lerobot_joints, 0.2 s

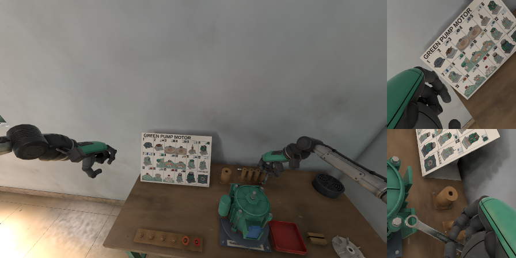R joints 53 47 -57 70 85 -61 -41, 548 -277 232, -9 -9 -99, 61 78 -13, 0, tips 18 34 106, 19 54 108, 7 45 62, -11 41 101, -22 42 51. L joints 33 105 -45 128 78 -38 25, 388 349 371, 0 0 -100, -98 21 0, 15, tips 17 -26 106, 18 -68 108, 6 -44 74, -10 -40 66, -21 -39 59. Torso joints 436. Base. Camera 90 10 755, 83 9 -55, 11 -99 0
{"right_j1.pos": 52.6, "right_j2.pos": 46.8, "right_j3.pos": -57.3, "right_j4.pos": 69.6, "right_j5.pos": 85.5, "right_j6.pos": -61.5, "right_j7.pos": -41.3, "right_grip.pos": 0, "right_thumb_x.pos": 17.6, "right_thumb_y.pos": 34.5, "right_thumb_z.pos": 106.4, "right_index_x.pos": 18.8, "right_index_y.pos": 54.4, "right_index_z.pos": 107.7, "right_middle_x.pos": 6.6, "right_middle_y.pos": 44.8, "right_middle_z.pos": 62.3, "right_ring_x.pos": -11.0, "right_ring_y.pos": 41.5, "right_ring_z.pos": 101.1, "right_little_x.pos": -21.5, "right_little_y.pos": 41.7, "right_little_z.pos": 51.3, "left_j1.pos": 32.8, "left_j2.pos": 105.4, "left_j3.pos": -45.5, "left_j4.pos": 128.2, "left_j5.pos": 77.8, "left_j6.pos": -37.6, "left_j7.pos": 24.9, "left_grip.pos": 15, "left_thumb_x.pos": 17.3, "left_thumb_y.pos": -26.0, "left_thumb_z.pos": 106.3, "left_index_x.pos": 17.6, "left_index_y.pos": -67.9, "left_index_z.pos": 108.0, "left_middle_x.pos": 6.4, "left_middle_y.pos": -43.5, "left_middle_z.pos": 73.9, "left_ring_x.pos": -9.7, "left_ring_y.pos": -40.4, "left_ring_z.pos": 66.3, "left_little_x.pos": -20.9, "left_little_y.pos": -39.5, "left_little_z.pos": 59.3, "t1.pos": 435.7, "forward.pos": 0.0, "left.pos": 0.0, "turn_left.pos": 0.0}

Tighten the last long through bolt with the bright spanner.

{"right_j1.pos": 52.1, "right_j2.pos": 47.2, "right_j3.pos": -57.1, "right_j4.pos": 70.1, "right_j5.pos": 85.5, "right_j6.pos": -60.7, "right_j7.pos": -40.9, "right_grip.pos": 0, "right_thumb_x.pos": 18.0, "right_thumb_y.pos": 39.3, "right_thumb_z.pos": 103.9, "right_index_x.pos": 19.9, "right_index_y.pos": 50.7, "right_index_z.pos": 106.4, "right_middle_x.pos": 6.7, "right_middle_y.pos": 45.0, "right_middle_z.pos": 62.5, "right_ring_x.pos": -11.2, "right_ring_y.pos": 41.4, "right_ring_z.pos": 101.2, "right_little_x.pos": -21.3, "right_little_y.pos": 41.2, "right_little_z.pos": 51.6, "left_j1.pos": 32.8, "left_j2.pos": 105.4, "left_j3.pos": -45.5, "left_j4.pos": 128.3, "left_j5.pos": 77.8, "left_j6.pos": -37.5, "left_j7.pos": 24.9, "left_grip.pos": 15, "left_thumb_x.pos": 17.3, "left_thumb_y.pos": -25.6, "left_thumb_z.pos": 107.1, "left_index_x.pos": 17.6, "left_index_y.pos": -67.9, "left_index_z.pos": 108.0, "left_middle_x.pos": 6.1, "left_middle_y.pos": -43.5, "left_middle_z.pos": 73.8, "left_ring_x.pos": -9.7, "left_ring_y.pos": -40.3, "left_ring_z.pos": 65.9, "left_little_x.pos": -20.6, "left_little_y.pos": -39.5, "left_little_z.pos": 59.5, "t1.pos": 435.8, "forward.pos": -0.1, "left.pos": 0.2, "turn_left.pos": 0.0}
